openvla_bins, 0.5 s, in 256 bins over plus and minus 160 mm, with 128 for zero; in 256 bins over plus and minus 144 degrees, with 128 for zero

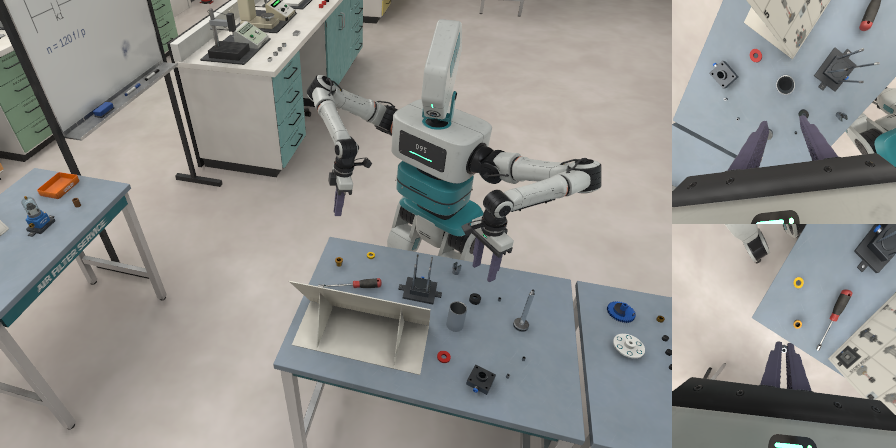R 6 -46 1764, -11 77 63, 18 64 -75, 9. L 452 140 1499, 5 75 65, -45 -57 69, 58. Base. Camera 1348, -3 -76 -65

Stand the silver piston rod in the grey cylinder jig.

128 128 128 128 128 128 1 174 130 121 128 123 125 79 128 128 128
